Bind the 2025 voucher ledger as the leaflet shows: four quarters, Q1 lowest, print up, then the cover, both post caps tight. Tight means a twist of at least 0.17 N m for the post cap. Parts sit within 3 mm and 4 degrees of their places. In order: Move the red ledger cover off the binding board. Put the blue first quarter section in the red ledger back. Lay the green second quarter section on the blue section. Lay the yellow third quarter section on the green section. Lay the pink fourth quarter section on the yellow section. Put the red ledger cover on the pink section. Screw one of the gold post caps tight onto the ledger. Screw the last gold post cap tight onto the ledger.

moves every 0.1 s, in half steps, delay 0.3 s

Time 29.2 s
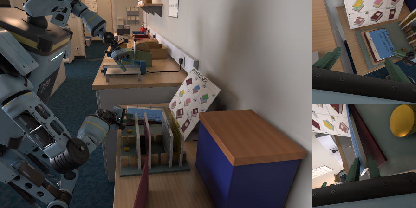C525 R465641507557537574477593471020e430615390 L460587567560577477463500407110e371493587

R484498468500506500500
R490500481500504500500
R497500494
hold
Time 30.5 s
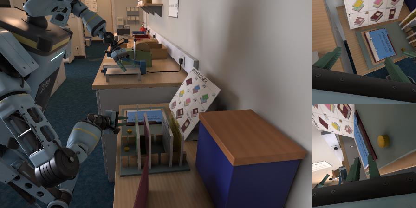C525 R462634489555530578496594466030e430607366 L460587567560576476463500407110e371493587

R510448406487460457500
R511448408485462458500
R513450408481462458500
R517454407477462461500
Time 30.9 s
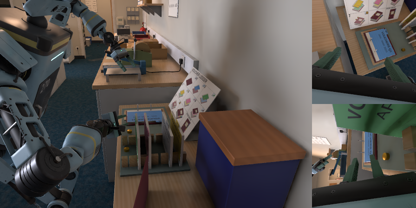C525 R464623469539522589535586463030e430589344 L460587567560576476463500407110e371493587

R521458407475462461500
R523462408475462461500
R527464410473460463500
R531468411473460465500
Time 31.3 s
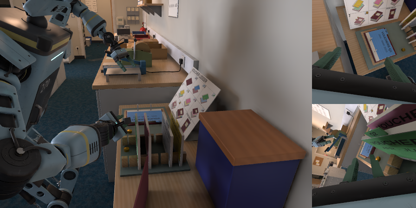C525 R467613449521528594568565466030e423572329 L460587567560576476463500407110e371493587

R537474411471462465500
R541478410471462465500
R546482414471462465500
R548490417472460467500
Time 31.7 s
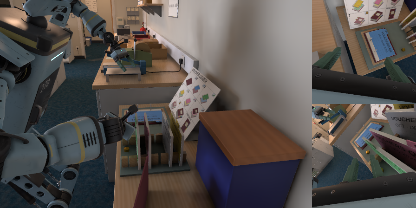C525 R472605429503543590590537479030e419562324 L460587567560576476463500407110e371493587

R548504431474462469500
R542518452476466473500
R525530487484478482500
R508532515493490493500
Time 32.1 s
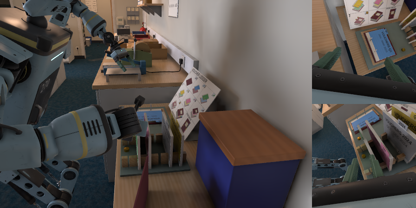C525 R482602411492562578599511502030e423560326 L460587567560577477463500407110e371493587

R501526522498498498500e515504510
R500516516e509500505
R499508510
hold
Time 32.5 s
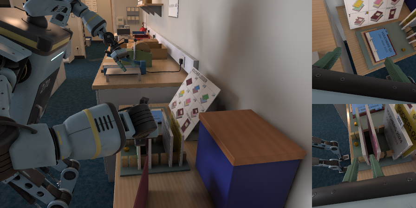C525 R486608409489570571599501515030e427562329 L460587567560577477463500407110e371493587

hold
hold
R497510510
R495522521
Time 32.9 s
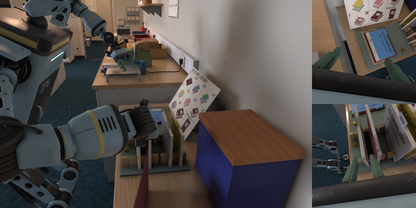C525 R486610410489570570599501515030e428562329 L460587567560577477463500407110e371493587

R494530531
R496532533
R496528529
R497520521
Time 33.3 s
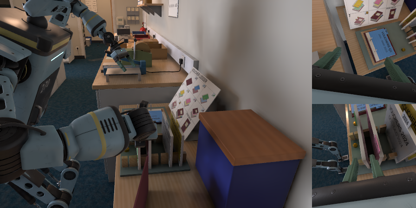C525 R485614414489570570599501515030e429564330 L460587567560577477463500407110e371493587

R497510510
hold
R500502500
R500500500500500500470
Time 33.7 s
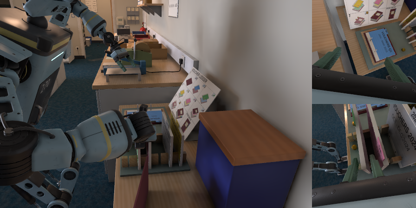C525 R484618419489570571599501515030e431567332 L460587567560577477463500407110e371493587

R500500500
hold
hold
hold
hold
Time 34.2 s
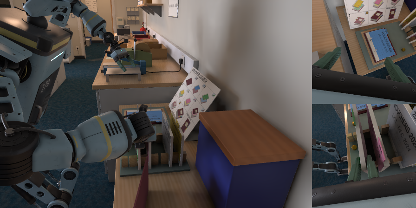C525 R484619419489570571599500515010e431567332 L460587567560577477463500407110e371493587

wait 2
R500486500
R500468500
R500444500
R500430504
R496424517507506505500
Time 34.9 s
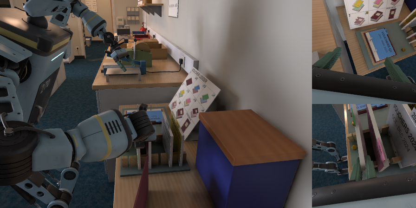C525 R484616419489571570599501515010e431566332 L460587567560577477463500407110e371493587

R494430531512512513500
R489452556519520520500
R485476576524526527500e511510511
R482494585524528533500e514520516
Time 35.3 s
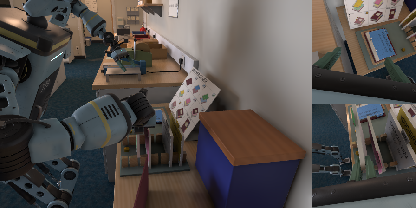C525 R484601422490568573599504510010e431562331 L460587567560577477463500407110e371493587

R482500585526528533500e515526520
R484506583526528533500
R482510583527528535500
R484512581526528533500
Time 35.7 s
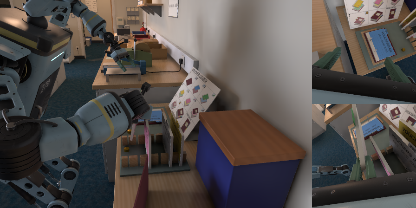C525 R480598439493552585596526492010e434566334 L460587567560577477463500407110e371493587

R486514580526526533500
R486514578528526533500
R485516576528526533500
R485516574528526533500
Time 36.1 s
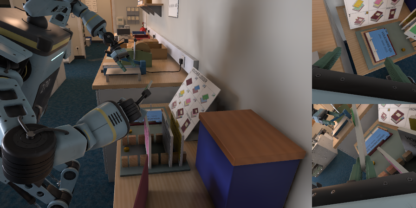C525 R477601457501534594583552481010e437574340 L460587567560577477463500407110e371493587

R485516574528526533500
R485518574528526533500
R485520572528526533500
R485520570526526533500
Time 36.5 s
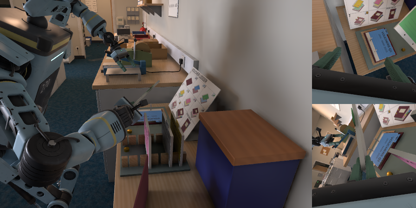C525 R475604473514516598563574479010e439584348 L460587567560577477463500407110e371493587

R485520570526526533500
R485522570524526531500
R485528570522528533500
R485532570522528533500
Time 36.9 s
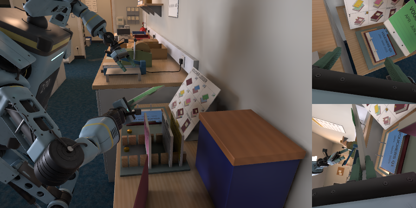C525 R472608489531503595538591485010e439597362 L460587567560577477463500407110e371493587

R484540566520528534500
R485550558518526528500
R488556546515520522500
R491554527508512513500
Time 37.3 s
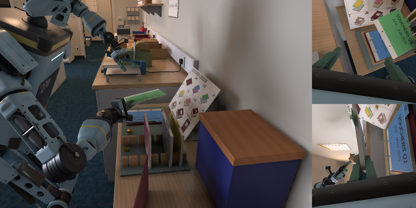C525 R469616504551499586511599494010e430613380 L460587567560577477463500407110e371493587

R497544510
R500530502
R500520500
R498508500502500500500
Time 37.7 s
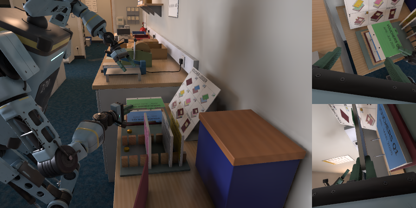C525 R467627510560500580499600500010e418622391 L460587567560577477463500407110e371493587

hold
R500498500502500498500
hold
hold
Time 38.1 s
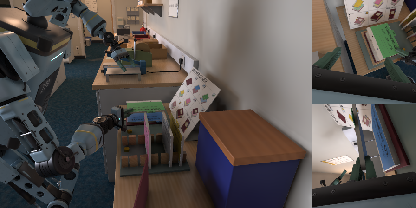C525 R467630510560500580499600500010e416622392 L460587567560577477463500407110e371493587

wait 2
R500496500502500498500
R498496500
R498496500
hold
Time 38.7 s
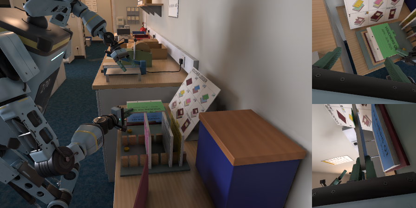C525 R467630510560500580499600500010e416623392 L460587567560577477463500407110e371493587

hold
hold
hold
R502502498
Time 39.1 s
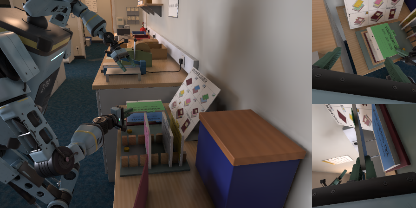C525 R467630510560500580500600501010e415623392 L460587567560577477463500407110e371493587

R502504498
R500506500
R498504502
R498504500
R500504498
R500508500
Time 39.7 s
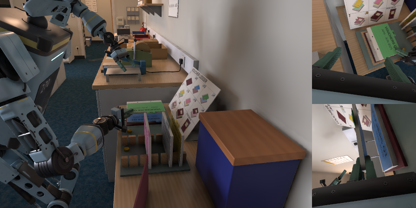C525 R467631510560500580500600501010e415623392 L460587567560577477463500407110e371493587

R500506500500500500500
R500502500498502500500
R500500500494500503500
R500498500494500503500
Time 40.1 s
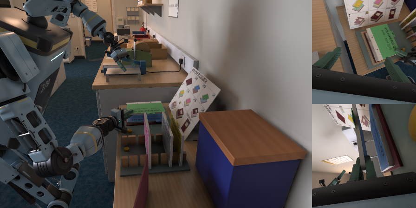C525 R467633510560500580500600501010e414623392 L460587567560577477463500407110e371493587

R502498500496500502500
R500500502496500502500
R500500502494498503500
R500500500494498503500
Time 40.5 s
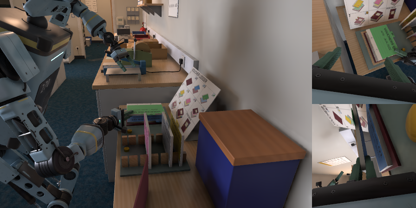C525 R468633510560505580497600496010e416622392 L460587567560577477463500407110e371493587

hold
R500498500500500500500
hold
hold
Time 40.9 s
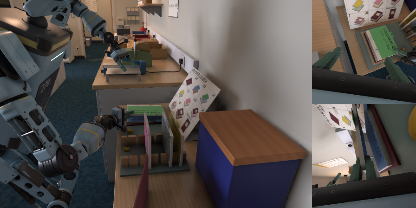C525 R468634510559510580494599492010e420620391 L460587567560577477463500407110e371493587

hold
R500500500500500500510
hold
hold
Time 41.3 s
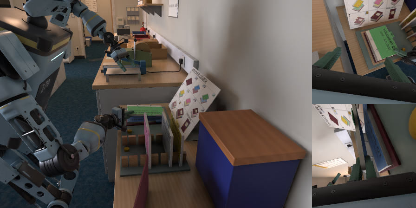C525 R468634510559511580493599491010e420620391 L460587567560577477463500407110e371493587

hold
R498502498498500502500
R496508497491500505500
R495514493485500510500
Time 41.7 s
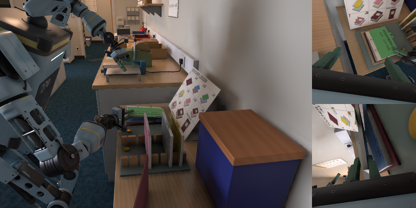C525 R468634510559511580493599491020e420620391 L460587567560577477463500407110e371493587

R493518491483500512500
R490516485487502510500
R487510477491506507500
R484506472495510505500
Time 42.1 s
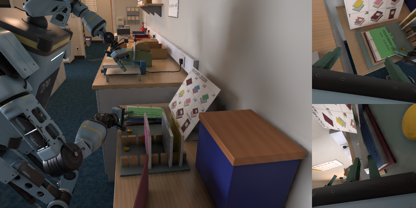C525 R467637509558522578487598482020e426617390 L460587567560577477463500407110e371493587

R482500466498514502500
R482498466500514500500
R484498468500512498500
R487500477500510500500
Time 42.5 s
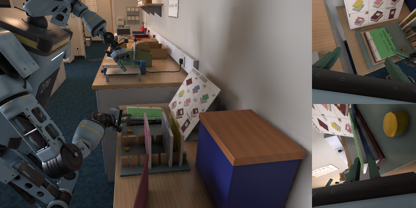C525 R463638503563528573482596479020e423618386 L460587567560577477463500407110e371493587

hold
hold
hold
R500500500
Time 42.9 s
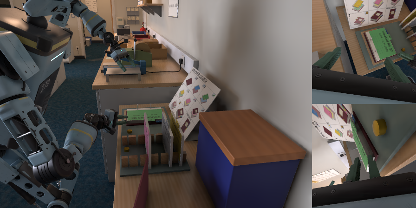C525 R461638498567528568480596480020e419620384 L460587567560576477463500407110e371493587

hold
hold
R500502500
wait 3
R503492494499494494500
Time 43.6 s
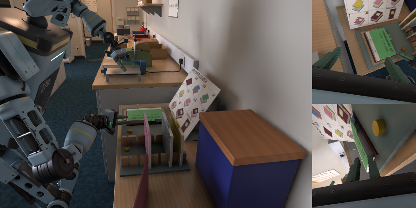C525 R461638499567528568480596480020e419620384 L460587567560577477463500407110e371493587

R508480485498486486500
R513464476497476476500
R517448472498468470503
R520438465496462464500
R521434459493460461500e555430427
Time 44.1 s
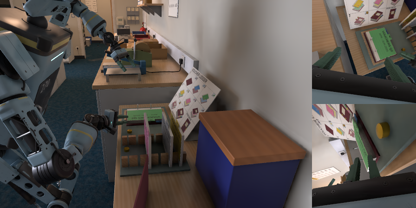C525 R462635496564524573488597478020e422617378 L460587567560577477463500407110e371493587

R523432457491458459500e553420427
R525432455489456459500
R526434452485456460500
R528438452483458462500
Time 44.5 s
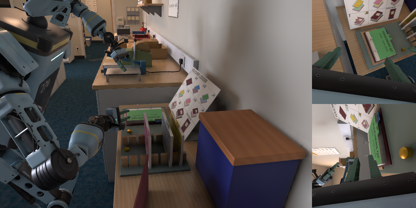C525 R466622488546512588522595475023e433602362 L460587567560576476463500407110e371493587

R532442452479458462500
R536448449475460463500
R544454448471462465500
R550464449467462466500
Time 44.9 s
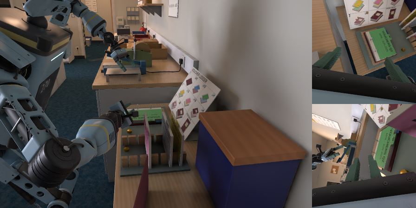C525 R472609478520513597555580477023e441584351 L460587567560576477463500407110e371493587

R556472451464464468500
R559476452462466469500
R562480452460468471500
R564484452456470471500
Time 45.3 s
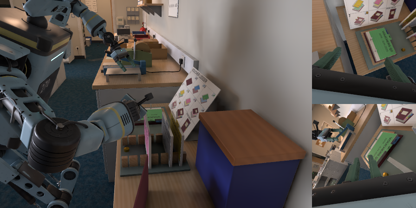C525 R482599467498533594580557481023e447567348 L460587567560577477463500407110e371493587

R566488451454470472500
R568492451454472473500
R570494451452474474500
R570496451450474474500
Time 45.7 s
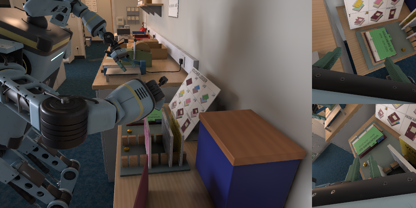C525 R495595456488562578594533488023e454555354 L460587567560577477463500407110e371493587

R572500451451474476500
R571508453451476476500
R565526460455478479500
R555540471462482483500
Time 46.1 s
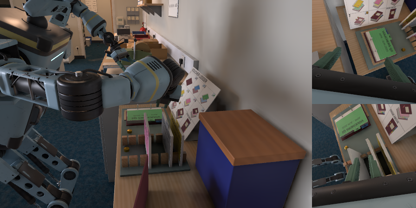C525 R511594445490586549599512500023e461545366 L460587567560577477463500407110e371493587

R533548488476488489500
R512546502
R501538506498500498500
R499524504
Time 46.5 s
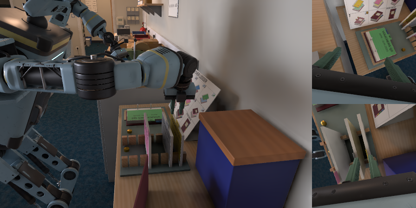C525 R524599436497598520599500513023e465542378 L460587567560577477463500407110e371493587

R498512502500500500500
hold
hold
R500502502
